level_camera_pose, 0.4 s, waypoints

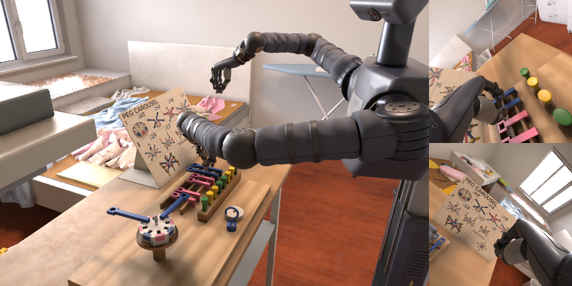R 15 339 1240, -13 99 4, -93 -14 35, 0, tips 14 39 123, 21 48 125, 4 50 125, -12 51 122, -28 53 109. L -24 561 1047, 0 100 0, -43 0 -90, 16, tips 14 -32 124, 24 -63 125, 7 -62 125, -10 -40 66, -21 -39 60. Base. Camera 1486, 0 41 91, 100 0 0
R504585560487599504407486535000t500500500i500500500m500500500r500500500l500500500 L494640512500600500457500410016t500500500i500500500m500500500r500500500l500500500 B500500500

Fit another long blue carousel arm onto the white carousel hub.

Rt500503499i500502500r500501500 L494647512500600500458500409015
